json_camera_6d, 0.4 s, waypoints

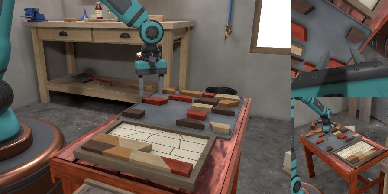R 21 -18 968, 1 96 30, -97 8 -24, 63. Camera 926, -1 -95 -30
{"arm": {"position": [0.021, -0.018, 0.968], "rotation": [0.258, 0.283, -0.924, -0.966, 0.084, -0.244], "gripper": 0.063}}

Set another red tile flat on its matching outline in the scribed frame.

{"arm": {"position": [0.043, -0.031, 1.074], "rotation": [0.867, 0.148, -0.477, -0.499, 0.264, -0.825], "gripper": 0.063}}
